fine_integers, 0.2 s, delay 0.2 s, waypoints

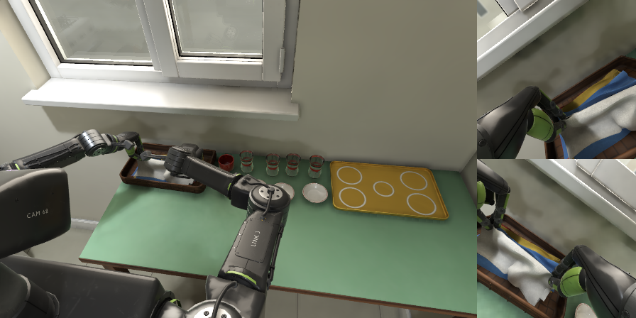R 614 40 80, 16 12 -98, 98 5 17, 0, tips 17 38 124, 17 51 126, 5 47 124, -10 43 56, -22 42 51. L 651 231 78, 16 -13 -98, -98 5 -16, 0, tips 18 -31 124, 25 -45 124, 6 -44 124, -10 -43 56, -22 -42 51. Base. Camera -38 -289 819, 68 15 -71, 17 -98 -5
61383,4001,7962,21201,22495,3115,0,1683,3778,12405,1670,5117,12555,547,4733,12364,-985,4325,5601,-2170,4176,5119,65100,23110,7800,-21230,22592,-3174,0,1795,-3110,12409,2477,-4469,12381,591,-4431,12434,-992,-4312,5584,-2177,-4164,5091,0,0,0

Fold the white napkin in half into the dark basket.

62811,3882,6765,21221,22498,3080,70,1791,6165,11359,1950,3547,11939,497,3825,11829,-994,4345,5565,-2132,4177,5125,66223,23073,6755,-21221,22579,-3187,0,1771,-5617,11472,1943,-3618,11986,426,-3512,11885,-1004,-4339,5569,-2139,-4164,5088,0,-22,-1
